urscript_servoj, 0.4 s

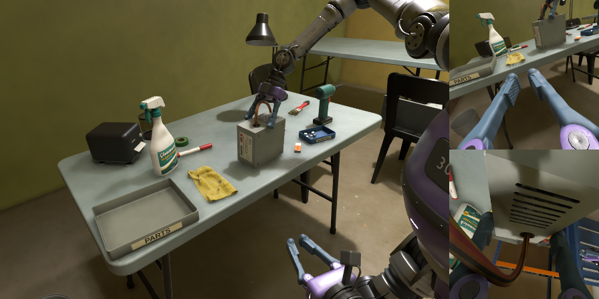R joints 3 110 -40 107 -35 25 112, 409 -502 154, 47 33 -82, -60 80 -2, 85. L joints 29 32 -73 89 -3 25 -140, 421 -34 69, 26 -96 3, -96 -26 0, 14. Torso joints 228. Camera 582 389 548, -5 -88 -48, -99 9 -7
servoj([0.0449, 1.9219, -0.6923, 1.8724, -0.6036, 0.4322, 1.9561]) # right
rq_move(37) # right
servoj([0.5049, 0.5503, -1.2708, 1.5621, -0.0506, 0.4434, -2.4513]) # left
rq_move(220) # left
set_torso([0.228])

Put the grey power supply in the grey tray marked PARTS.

servoj([0.0662, 1.8758, -0.7043, 1.8155, -0.5713, 0.5013, 1.9252]) # right
rq_move(58) # right
servoj([0.5034, 0.5506, -1.2699, 1.5616, -0.0506, 0.4453, -2.4525]) # left
